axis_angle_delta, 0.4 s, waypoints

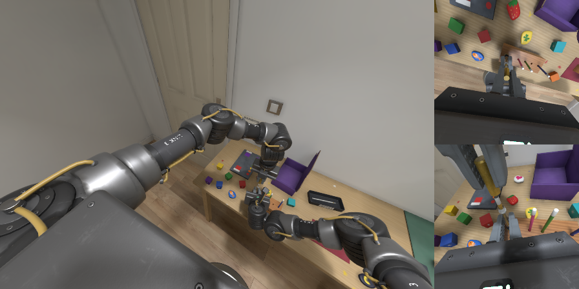R 561 28 107, 85 15 -50, 18 -98 0, 11. L 563 28 200, 0 0 -100, -3 -100 0, 12. Base. Camera 122 38 826, 63 33 -70, 47 -88 0

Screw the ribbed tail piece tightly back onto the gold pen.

right position: 0.0 0.0 -0.1; rotation: -0.01 1.00 0.06 0.2; gripper: 0.6
left position: 0.0 0.1 -1.9; gripper: 0.7
base: 0.0 0.0 0.0
